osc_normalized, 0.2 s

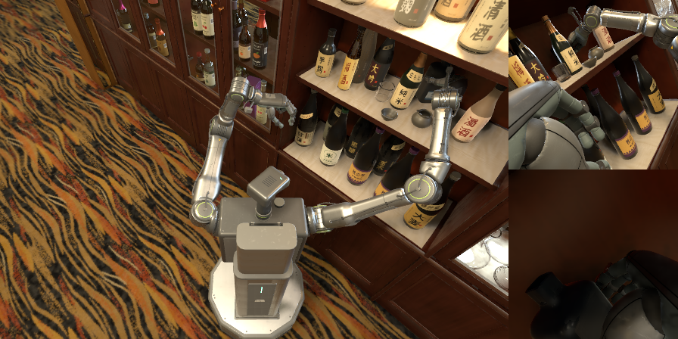R 492 -739 1389, 93 3 -36, 5 -100 2, 91, tips 18 1 148, 25 110 149, 5 110 149, -15 110 145, -32 108 129. L 378 -98 1238, -10 -42 -90, -12 91 -41, 24, tips 18 -35 148, 28 -77 149, 8 -77 149, -12 -48 78, -26 -46 71. Camera -557 69 2110, 62 -3 -79, -1 -100 3

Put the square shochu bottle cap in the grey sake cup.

[-0.084, -0.005, 0.034, 0.004, 0.001, -0.012, -0.58, 0.000, 0.000, 0.000, 0.000, 0.000, 0.000, 0.000, 0.000, 0.000, 0.000, 0.000, 0.000, 0.000, 0.000, 0.000, 0.000, 0.000, 0.000, 0.000, 0.000, 0.000, 0.57, 0.000, 0.000, 0.000, 0.000, 0.000, 0.000, 0.000, 0.000, 0.000, 0.000, 0.000, 0.000, 0.000, 0.000, 0.000]
